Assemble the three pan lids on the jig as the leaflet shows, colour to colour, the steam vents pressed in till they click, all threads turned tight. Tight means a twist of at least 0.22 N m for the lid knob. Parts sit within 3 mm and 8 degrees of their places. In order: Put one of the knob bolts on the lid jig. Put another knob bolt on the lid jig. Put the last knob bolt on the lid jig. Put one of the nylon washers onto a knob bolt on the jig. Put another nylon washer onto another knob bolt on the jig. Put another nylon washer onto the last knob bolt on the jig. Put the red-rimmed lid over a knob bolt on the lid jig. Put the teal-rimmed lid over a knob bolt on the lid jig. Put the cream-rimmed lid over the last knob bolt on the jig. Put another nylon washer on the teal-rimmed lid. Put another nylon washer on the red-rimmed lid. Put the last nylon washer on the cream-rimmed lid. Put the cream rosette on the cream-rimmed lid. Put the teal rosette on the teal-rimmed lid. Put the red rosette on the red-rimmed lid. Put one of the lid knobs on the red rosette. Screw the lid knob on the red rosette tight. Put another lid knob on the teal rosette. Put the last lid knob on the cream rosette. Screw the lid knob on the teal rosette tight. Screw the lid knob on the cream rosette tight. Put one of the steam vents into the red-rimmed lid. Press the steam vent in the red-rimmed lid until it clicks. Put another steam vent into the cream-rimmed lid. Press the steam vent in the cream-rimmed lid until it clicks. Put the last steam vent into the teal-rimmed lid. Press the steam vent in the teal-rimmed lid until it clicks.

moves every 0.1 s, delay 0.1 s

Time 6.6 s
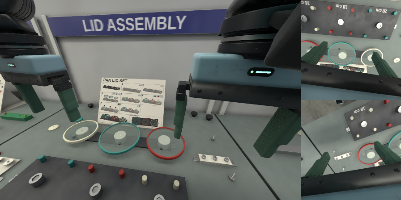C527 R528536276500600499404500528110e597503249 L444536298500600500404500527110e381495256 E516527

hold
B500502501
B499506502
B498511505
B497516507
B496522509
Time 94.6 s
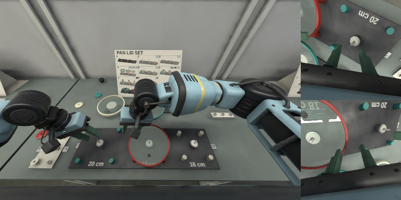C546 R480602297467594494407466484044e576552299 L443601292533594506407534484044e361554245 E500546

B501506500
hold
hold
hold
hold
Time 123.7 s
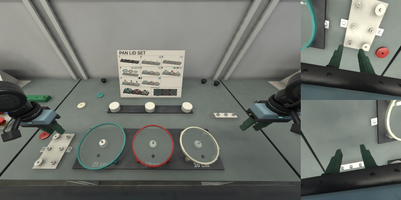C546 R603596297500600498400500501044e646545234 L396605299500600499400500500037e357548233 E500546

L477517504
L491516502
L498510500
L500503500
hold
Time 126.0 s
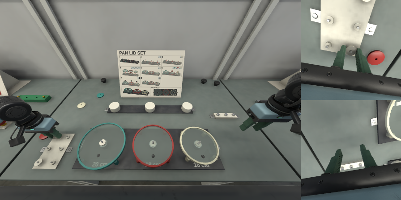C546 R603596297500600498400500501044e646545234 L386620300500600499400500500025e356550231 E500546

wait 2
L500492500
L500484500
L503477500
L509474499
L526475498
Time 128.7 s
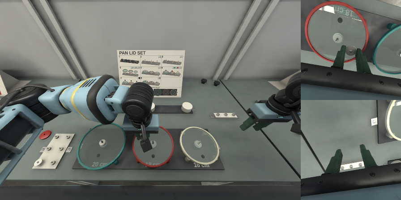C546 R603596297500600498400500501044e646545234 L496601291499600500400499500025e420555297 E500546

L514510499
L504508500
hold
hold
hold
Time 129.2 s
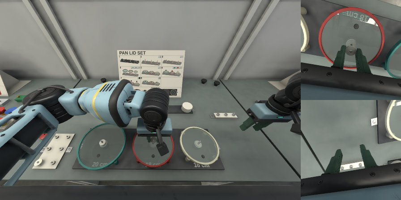C546 R603596297500600498400500501044e646545234 L505605290500600500400500500025e428557298 E500546

L500502500
L499505500
L499507500
L500506500
L501504500
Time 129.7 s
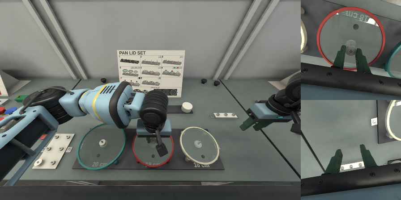C546 R603596297500600498400500501044e646545234 L504607290499600500400499500025e428558298 E500546

hold
L500500500
hold
L500501500
L500505500
L500509500
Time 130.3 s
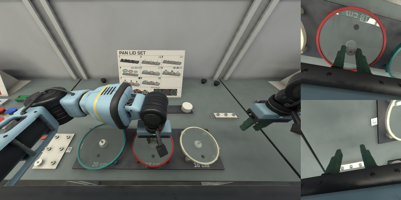C546 R603596297500600498400500501044e646545234 L504608290500600500400500500025e428559298 E500546

L500511500
L501509500
L501505500
hold
hold
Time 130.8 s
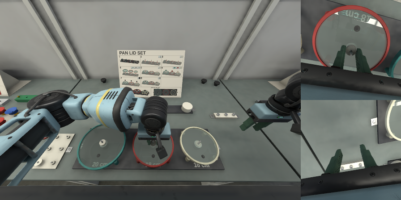C546 R603596297500600498400500501044e646545234 L504612290499600500400499500025e428561297 E500546

hold
L500500500500500500512
hold
hold
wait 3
L500487500
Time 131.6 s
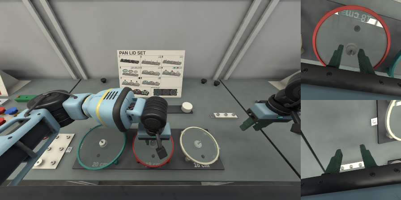C546 R603596297500600498400500501044e646545234 L504612290499600500400499500037e428561297 E500546

L497475500
L482474498
L464480495
L452487493e453491490
L448493494e447493485
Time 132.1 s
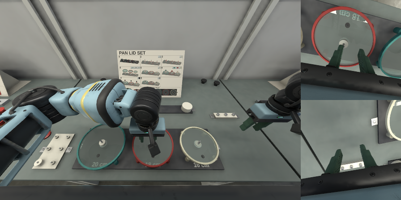C546 R603596297500600498400500501044e646545234 L497602289499600500400499500037e420556297 E500546

L446497497
L446497501
L447497507
L448498513
L448500514
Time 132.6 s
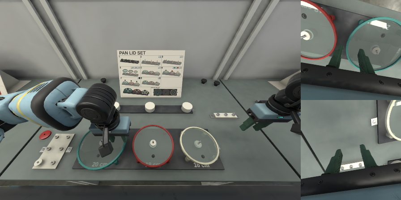C546 R603596297500600498400500501044e646545234 L468599289500600500400500500037e391554284 E500546

L448501512
L447501507e462492458
L446502503e464491454
L447503499
L447504495
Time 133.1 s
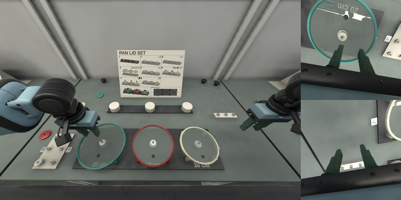C546 R603596297500600498400500501044e646545234 L439600294500600499400500500037e369551262 E500546

L447505491
L448506487
L450507483
L452508480
L454510476
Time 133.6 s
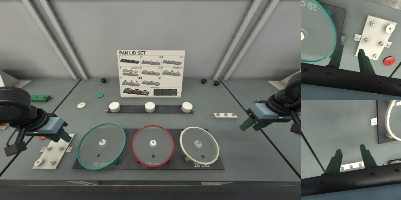C546 R603596297500600498400500501044e646545234 L410603288500600499400500500037e357547233 E500546

L456511473
L461512474e501489453
L468514477
L480516486
L491515494
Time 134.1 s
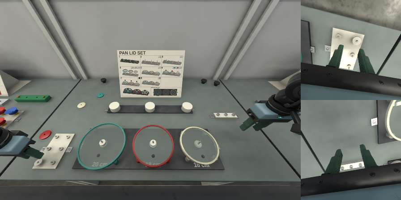C546 R603596297500600498400500501044e646545234 L388609274500600499400500500037e356540206 E500546

L498509498
L500503500
hold
L500500500
L500501500
L500508500
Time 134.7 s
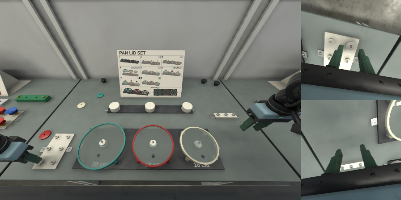C546 R603596297500600498400500501044e646545234 L385613273500600499400500500037e356539204 E500546

L500515500
L500516500
L500512500
L500507500
hold
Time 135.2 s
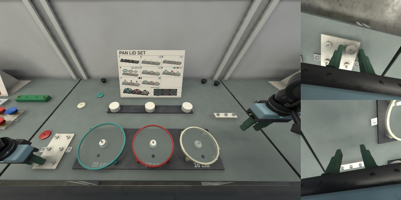C546 R603596297500600498400500501044e646545234 L385619273500600499400500500037e356540206 E500546

L500500500
L500500500500500500463
hold
hold
hold
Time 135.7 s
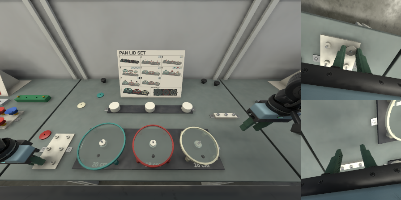C546 R603596297500600498400500501044e646545234 L385620272500600499400500500025e356540206 E500546

hold
hold
L500492500
L500483500
L500477500
L500476500
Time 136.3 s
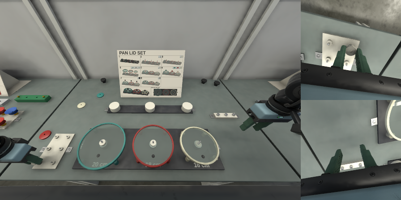C546 R603596297500600498400500501044e646545234 L385615273500600499400500500025e356539205 E500546

L500478500
L500482500
L500490500
hold
hold
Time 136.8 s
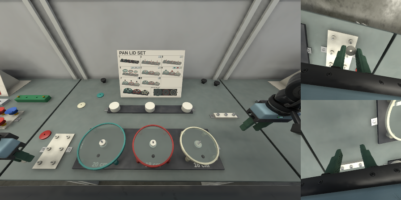C546 R603596297500600498400500501044e646545234 L385606273500600499400500500025e356538203 E500546

hold
B501498500
B505492500
B510484500
R502502502500500500500 B514477500
B517472500
B519469500
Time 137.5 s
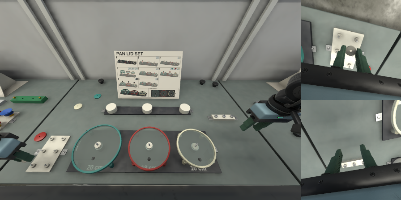C546 R603595297500600499400500501044e646545234 L385606273500600499400500500025e357538203 E500546

B519470500
B517473500
B514479500
R499499499 B509486500
B503494500
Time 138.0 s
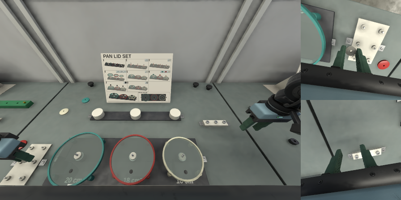C546 R602596297500600498400500500044e645545234 L385606272500600499400500500025e356538203 E500546

hold
hold
L500500500
hold
hold
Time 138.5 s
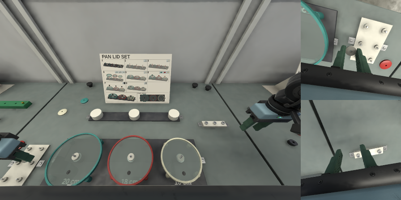C546 R603596297500600499400500501044e646545234 L385606273500600499400500500025e356538203 E500546

hold
hold
L509497508
L520494516
L531493523
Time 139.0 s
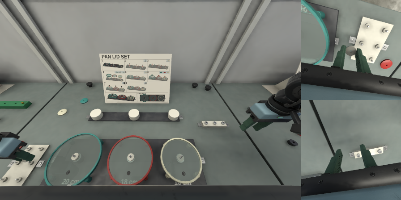C546 R603596297500600499400500501044e646545235 L387606274500600499400500500025e356539205 E500546

L539491526
L543491525
L546492523
L548493519
L549494516
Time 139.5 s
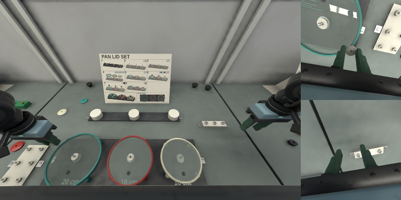C546 R603596297500600499400500501044e646545234 L408601287500600499400500500025e356546230 E500546

L550494512e518508552
L551494508
L552495504
L552497501
L552497497
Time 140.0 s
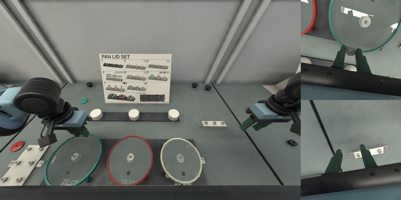C546 R603596297500600499400500501044e646545234 L436598293499600499400499500025e367552259 E500546

L551497493e536503542
L551497489e540501540
L550497486e542502536
L549499483e545503533
L549499482e547500530
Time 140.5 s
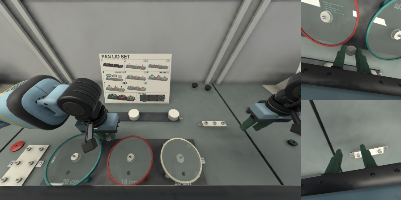C546 R603596297500600499400500501044e646545234 L464597289499600499400499500025e388554282 E500546

L549501483e549489528
L550501487e552488524
L551502491e554496519
L552502495
L552504496
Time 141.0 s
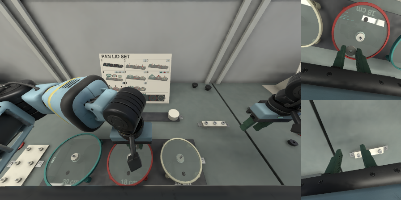C546 R603595297500600499400500501044e646545234 L491597281499600499400499500025e417551296 E500546

L552505495
L552506493
L551507493
L546507493
L539507494
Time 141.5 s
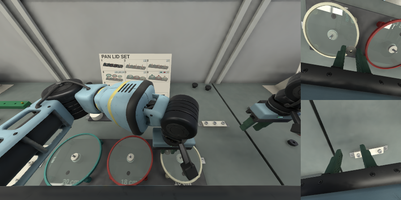C546 R603596297500600499400500501044e646545234 L520600278499600500400499500025e446552299 E500546

L525510496
L511512498
L503508500
hold
hold
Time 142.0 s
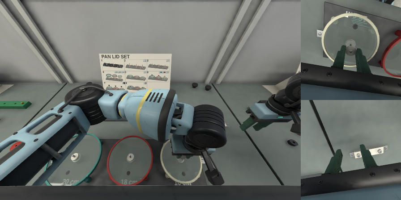C546 R603596297500600499400500501044e646545234 L531605276499600500400499500025e458555297 E500546

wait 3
L499500500
hold
L499500500
hold
hold
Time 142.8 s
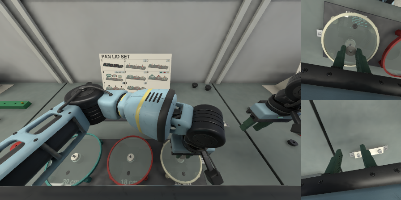C546 R603596297500600499400500501044e646545234 L531605276499600500400499500025e457555297 E500546

L501503500
L501506500
L501507500
L500507500
hold
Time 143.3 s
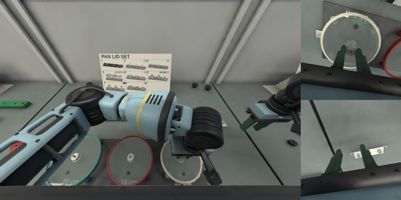C546 R603596297500600499400500501044e646545234 L531607276499600500400499500025e458556296 E500546

hold
hold
L500505500e500499500
L500510500
L501511500
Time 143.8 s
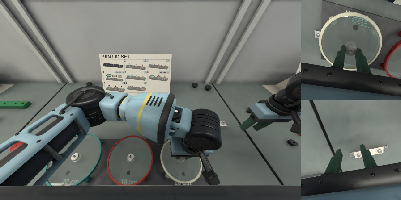C546 R603596297500600499400500501044e646545234 L531609276499600500400499500025e457557296 E500546

L500510500
L500505500
hold
hold
L500501500500500500512
hold
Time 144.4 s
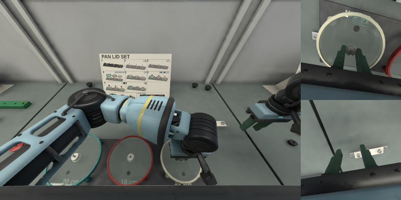C546 R603596297500600499400500501044e646545234 L531612276499600500400499500025e457558296 E500546

hold
hold
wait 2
L500488500
L497476502500500500527
L484474507
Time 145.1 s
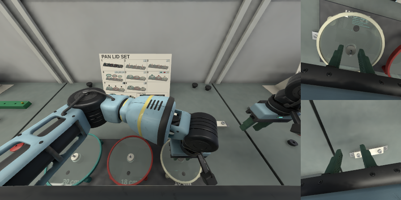C546 R603596297500600499400500501044e646545234 L531610276499600500400499500037e457557296 E500546

L468480513
L456488517
L452494519e449495504
L450497519e447495500
L451498519
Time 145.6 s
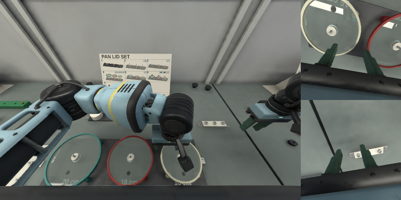C546 R603596297500600499400500501044e646545234 L514601283500600500400500500064e439553299 E500546

L451498519
L450498519
L450498519
L451498519
L451498520
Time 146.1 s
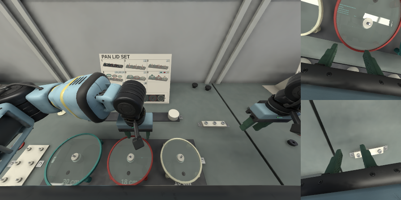C546 R603596297500600499400500501044e646545234 L487600293500600500400500500064e410552294 E500546

L451499520e456494477
L450500520
L451500519
L451501519
L451501520
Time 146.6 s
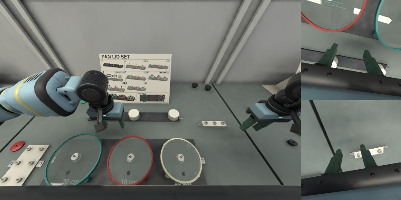C546 R603596297500600499400500501044e646545234 L459599304500600499400500500064e386551281 E500546

L451502520
L451502519e477496475
L451503519e480495476
L450503520
L451504520
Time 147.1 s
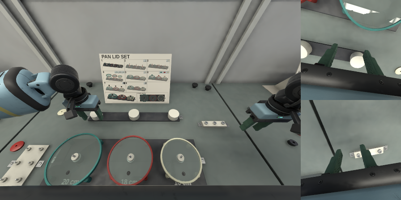C546 R603596297500600499400500501044e646545234 L432600315500600499400500500064e372549267 E500546

L451505519
L451505519
L451506519
L451506520
L451507520e497499495
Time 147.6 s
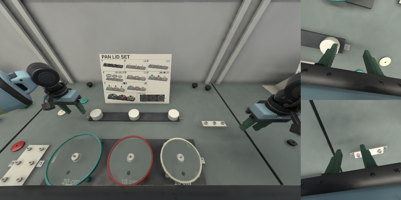C546 R603596297500600499400500501044e646545235 L405603325500600499400500500064e367550259 E500546

L451508519e499497499
L451508519
L452508520
L455511519
L465516514
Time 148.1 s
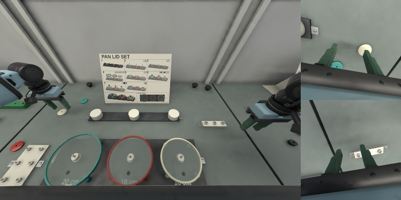C546 R603596297500600499400500501044e646545234 L378607335500600499400500500064e367550259 E500546

L477521510
L489521506
L496517502
L499509501
hold
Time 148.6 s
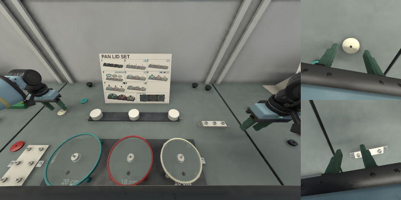C546 R603596297500600499400500501044e646545234 L366617339500600499400500500064e370553263 E500546

hold
hold
L500508500
L500515500
L501515500
